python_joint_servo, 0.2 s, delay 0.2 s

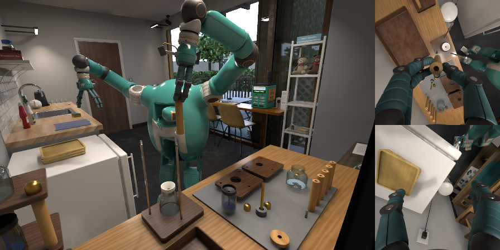R joints 75 126 -43 123 125 -99 -64, 249 -421 1158, 0 -1 -100, 0 100 -1, 126, tips 0 -75 146, 12 74 147, -12 74 147. L joints 127 68 -89 74 -57 95 -114, 513 224 1246, 12 -20 -97, -87 -50 -1, 14, tips 0 16 145, 12 -16 146, -12 -15 146. Torso joints 480. Base. Camera 1037 424 1315, -91 -31 -28, -31 95 -5
right.servo_j([1.302, 2.200, -0.756, 2.139, 2.188, -1.724, -1.123])
right.gripper.move(0.126)
right.move_thumb(0.000, -0.075, 0.146)
right.move_index(0.012, 0.074, 0.147)
right.move_middle(-0.012, 0.074, 0.147)
left.servo_j([2.208, 1.178, -1.546, 1.297, -1.000, 1.656, -1.986])
left.gripper.move(0.014)
left.move_thumb(0.000, 0.016, 0.145)
left.move_index(0.012, -0.016, 0.146)
left.move_middle(-0.012, -0.015, 0.146)
torso.move(0.480)
base.move(0.000, 0.000, 0.000)

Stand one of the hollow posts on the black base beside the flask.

left.servo_j([2.178, 1.169, -1.546, 1.351, -1.031, 1.585, -1.953])
left.gripper.move(0.000)
left.move_thumb(0.000, 0.007, 0.142)
left.move_index(0.012, -0.008, 0.144)
left.move_middle(-0.012, -0.009, 0.144)
